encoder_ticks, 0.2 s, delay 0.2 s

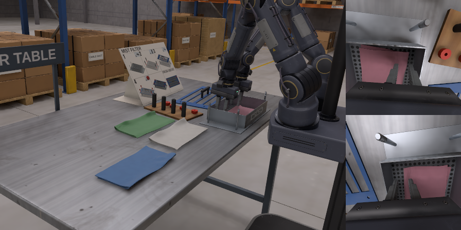R joints -22 40 1 117 -41 33 -32, 396 -69 39, 9 0 -100, -100 0 -9, 26. L joints -22 37 -5 119 -38 30 -39, 395 101 38, 9 0 -100, 100 1 9, 26. Torso joints 540. Base. Camera -160 1396 491, 50 -80 -33, -84 -54 5
1799,2500,2059,3376,1585,2427,1683,26,1800,2470,1994,3406,1620,2391,1609,26,540,0,0,2048

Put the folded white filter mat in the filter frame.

1837,2465,2116,3341,1661,2533,1607,30,1838,2432,2054,3369,1692,2504,1536,30,540,0,0,2048
